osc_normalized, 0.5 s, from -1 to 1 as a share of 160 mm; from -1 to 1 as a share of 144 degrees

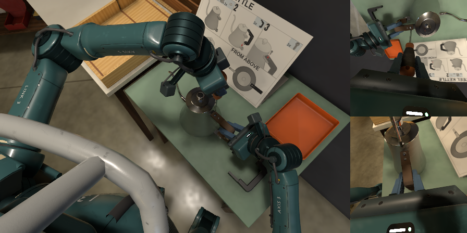R 437 -80 122, 32 72 -61, 92 -40 0, 22. L 458 -27 322, 26 -26 -93, 72 70 1, 33. Base. Camera 181 -96 782, 32 26 -91, 42 -90 -11

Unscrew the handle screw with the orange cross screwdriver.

[0.000, 0.000, 0.000, 0.000, 0.000, 0.000, 1.00, -0.005, -0.018, -0.063, 0.000, 0.000, 0.000, 1.00, 0.000, 0.000, 0.000]
